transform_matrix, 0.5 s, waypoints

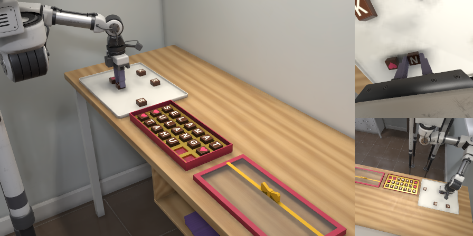R 609 282 25, 0 0 -100, -2 -100 0, 29. Base. Camera 62 -1114 706, 43 76 -50, 86 -51 -4
matrix: 1.000 -0.021 0.004 0.609 -0.021 -1.000 0.001 0.282 0.004 -0.001 -1.000 0.025; gripper: 0.029
base: 0.000 0.000 0.000

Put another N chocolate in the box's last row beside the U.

matrix: 1.000 -0.020 0.005 0.608 -0.020 -1.000 0.003 0.262 0.005 -0.003 -1.000 0.057; gripper: 0.027
